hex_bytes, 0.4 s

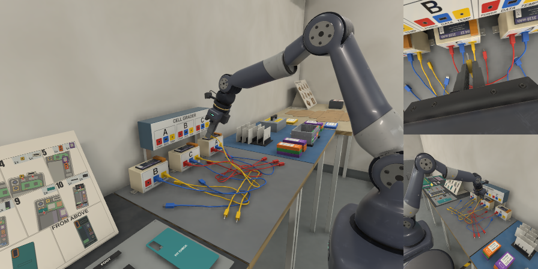R 23 257 883, -36 91 22, 51 0 86, 10. Base. Camera 410, -1 28 96, 100 4 0

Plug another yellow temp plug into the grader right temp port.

8FDAC777E7AF8058BBFFF800800800
